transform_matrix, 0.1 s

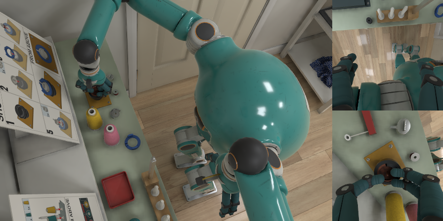R 485 -204 40, -1 0 -100, -94 34 1, 12, tips 0 -15 129, 12 14 131, -12 14 131. L 220 247 233, 0 0 -100, 0 -100 0, 126, tips 0 75 145, 12 -74 147, -12 -74 147. Base. Camera 462 362 989, -20 -41 -89, -96 26 9
right matrix: -0.340 -0.940 -0.005 0.485 -0.940 0.340 0.003 -0.204 -0.001 0.006 -1.000 0.040; gripper: 0.012; thumb: 0.000 -0.015 0.129; index: 0.012 0.014 0.131; middle: -0.012 0.014 0.131
left matrix: 1.000 0.000 -0.001 0.220 0.000 -1.000 -0.001 0.247 -0.001 0.001 -1.000 0.233; gripper: 0.126; thumb: 0.000 0.075 0.145; index: 0.012 -0.074 0.147; middle: -0.012 -0.074 0.147
base: 0.000 0.000 0.000

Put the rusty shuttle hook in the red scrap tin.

right matrix: -0.333 -0.943 -0.005 0.486 -0.943 0.333 0.002 -0.203 -0.001 0.006 -1.000 0.040
